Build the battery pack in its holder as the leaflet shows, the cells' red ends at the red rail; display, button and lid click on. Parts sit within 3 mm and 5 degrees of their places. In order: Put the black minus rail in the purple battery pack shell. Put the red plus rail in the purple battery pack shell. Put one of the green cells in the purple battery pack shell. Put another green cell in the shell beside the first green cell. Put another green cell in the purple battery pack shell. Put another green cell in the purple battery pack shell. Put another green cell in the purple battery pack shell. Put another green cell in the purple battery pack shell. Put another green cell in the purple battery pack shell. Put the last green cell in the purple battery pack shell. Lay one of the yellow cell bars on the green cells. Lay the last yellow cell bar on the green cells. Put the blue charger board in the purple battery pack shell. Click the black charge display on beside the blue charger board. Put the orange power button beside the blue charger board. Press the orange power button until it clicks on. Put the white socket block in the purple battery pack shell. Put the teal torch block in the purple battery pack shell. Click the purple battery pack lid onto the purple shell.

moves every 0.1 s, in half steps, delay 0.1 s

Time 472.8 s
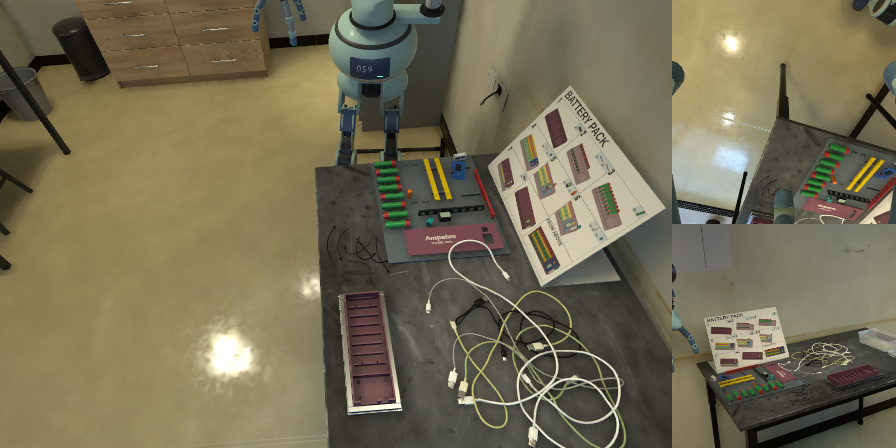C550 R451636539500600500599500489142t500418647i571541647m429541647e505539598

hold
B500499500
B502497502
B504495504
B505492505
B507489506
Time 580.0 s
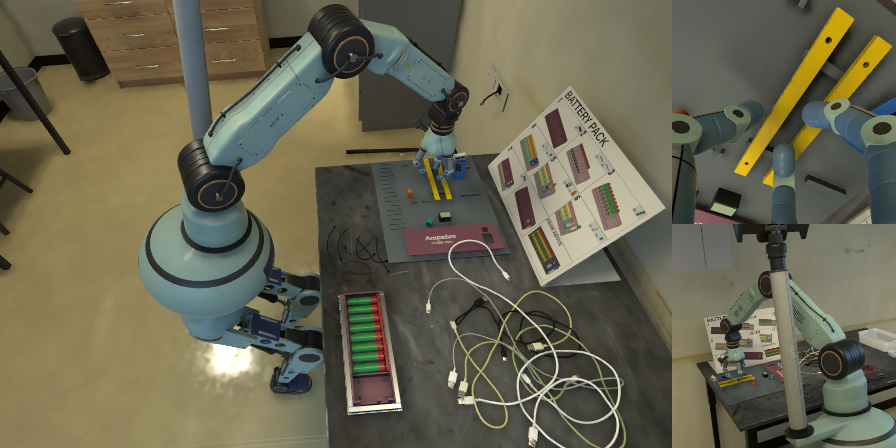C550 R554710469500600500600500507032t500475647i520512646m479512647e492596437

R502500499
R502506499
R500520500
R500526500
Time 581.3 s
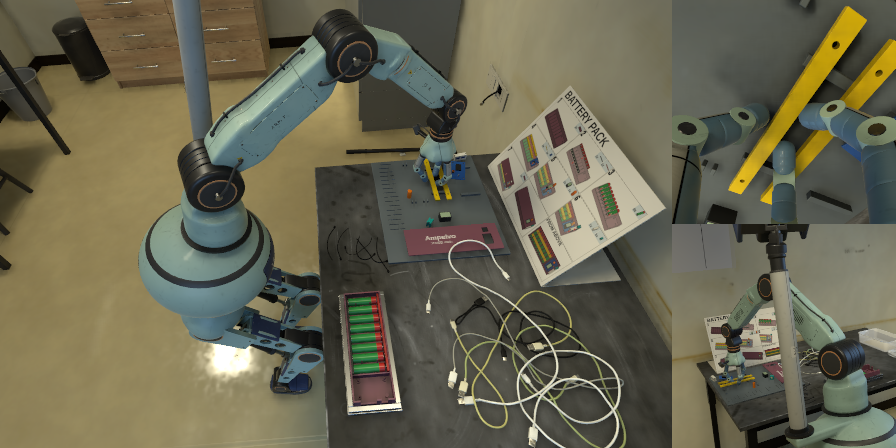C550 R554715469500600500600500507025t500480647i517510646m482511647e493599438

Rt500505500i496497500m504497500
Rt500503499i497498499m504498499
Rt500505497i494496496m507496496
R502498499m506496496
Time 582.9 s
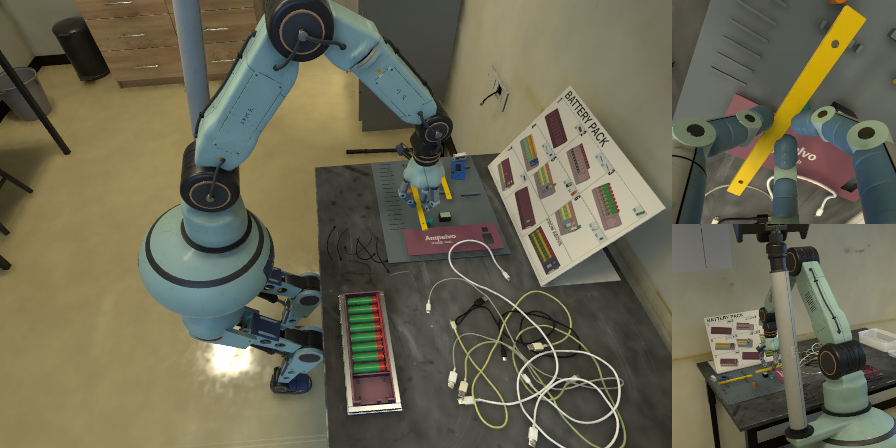C550 R538699427503600501600497507014t500483647i511508645m489508645e476576417

R446500371
R448500371499500498500
R450500373
R448500371
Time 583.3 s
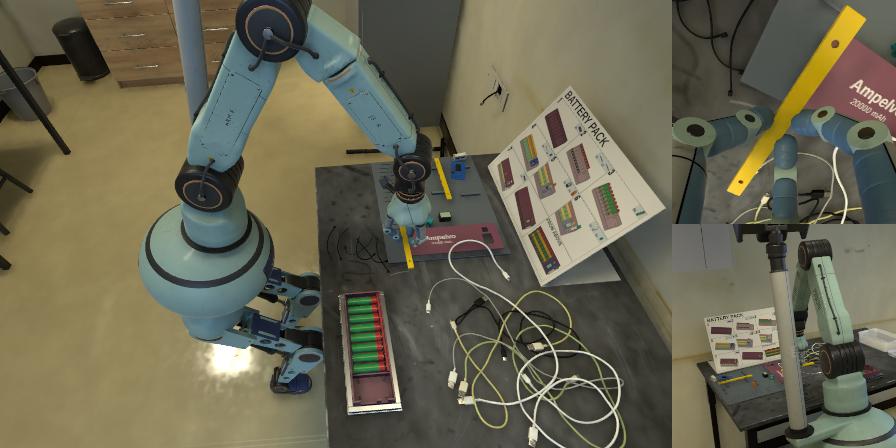C550 R526699399505600502600495507014t500483647i511508645m489508645e469571408

R450500373497500499500
R448502371
R450506373499500498500
R454510379499500498500
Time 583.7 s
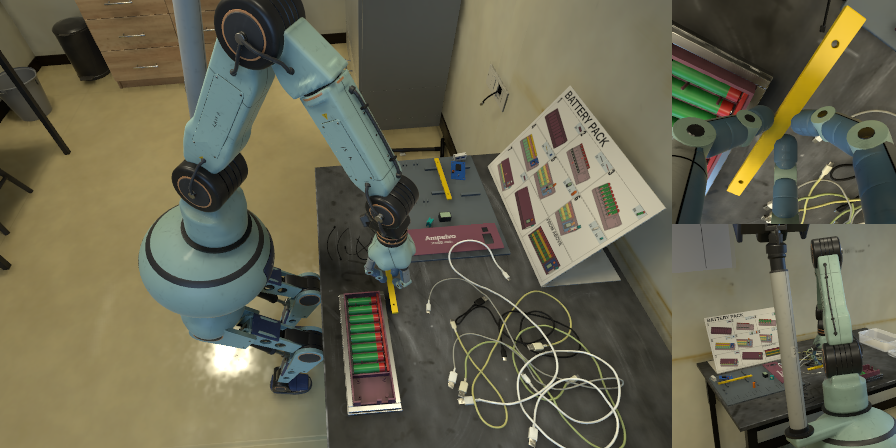C550 R515699371506600502600494507014t500483647i511508645m489508645e464569399

R459524395
R468536418497500499500
R482534452
R492526477
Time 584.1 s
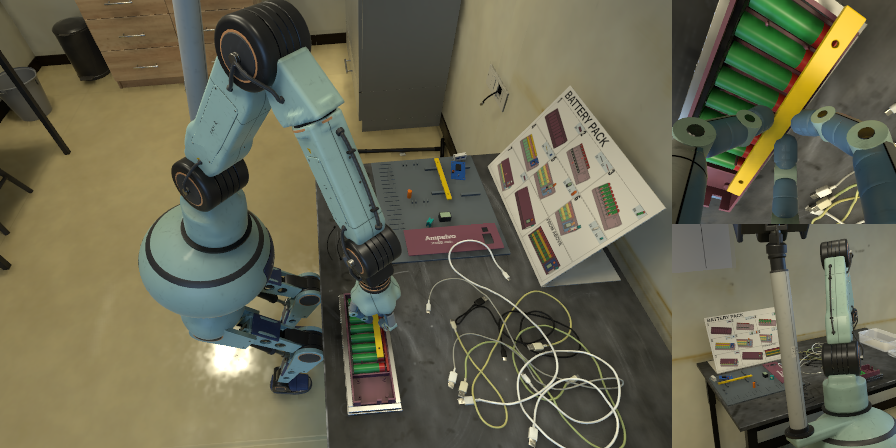C550 R507705351507600501599493507013t500483647i511508645m489508645e466572389

R497514492
hold
hold
hold
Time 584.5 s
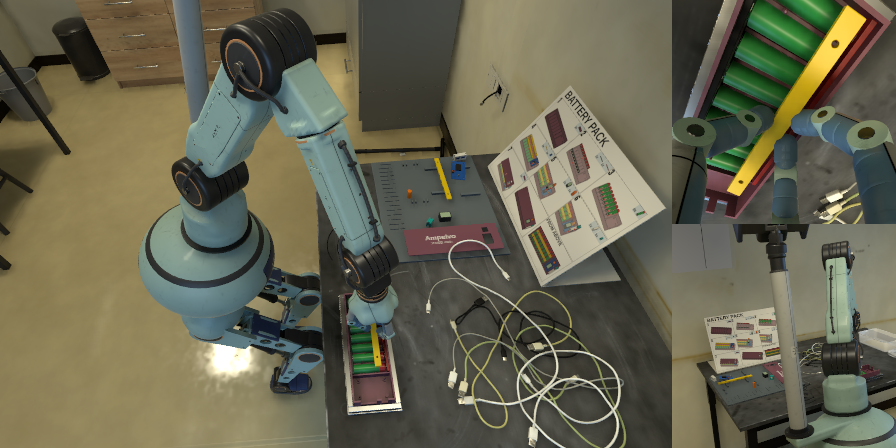C550 R506707349507600501599493507013t500483647i511508645m489508645e468574386

R502502499501500504500
R502504499502500513500
R503506498501500516500
R502508499
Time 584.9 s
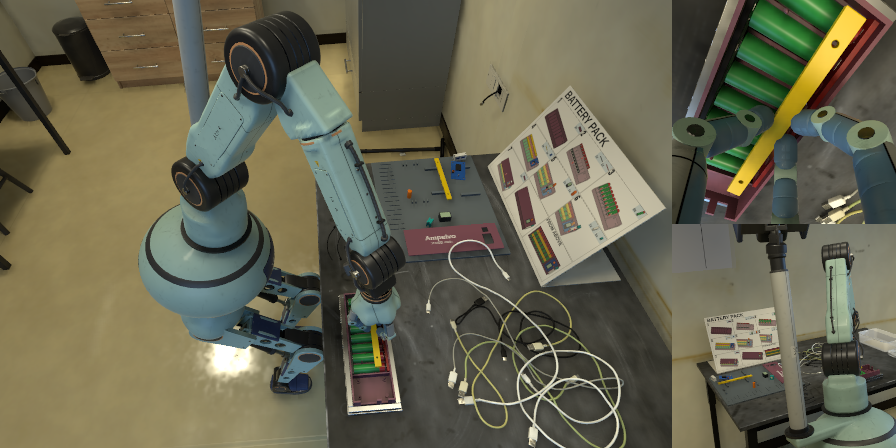C550 R507708349501600501600499507013t500483647i511508645m489508645e469575385

R500508500501500504500
R498506501
R500506500
R500508500
